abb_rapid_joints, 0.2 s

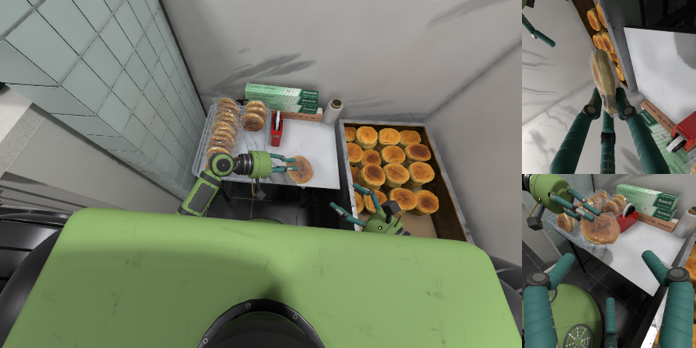R joints -66 33 22 133 -66 32 -120, 268 -221 184, 69 62 -37, 72 -53 46, 96. L joints -5 11 -24 115 62 -60 35, 371 -71 174, 24 -90 -36, -10 34 -93, 20. Torso joints 550. Camera 107 5 695, 40 4 -92, 9 -100 0
T_ROB_R: MoveAbsJ [-65.5,32.5,21.5,132.9,-66.2,31.5,-120.2], vmax, fine, tool0;
T_ROB_R: g_MoveTo 95.7;
T_ROB_L: MoveAbsJ [-4.9,10.5,-23.9,114.6,61.6,-60.0,34.6], vmax, fine, tool0;
T_ROB_L: g_MoveTo 20.2;
Set_torso [550.0];

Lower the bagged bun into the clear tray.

T_ROB_R: MoveAbsJ [-65.1,31.3,22.1,132.8,-67.6,32.9,-119.2], vmax, fine, tool0;
T_ROB_L: MoveAbsJ [-1.7,16.9,-29.6,114.7,63.5,-53.2,38.9], vmax, fine, tool0;
T_ROB_L: g_MoveTo 18.5;
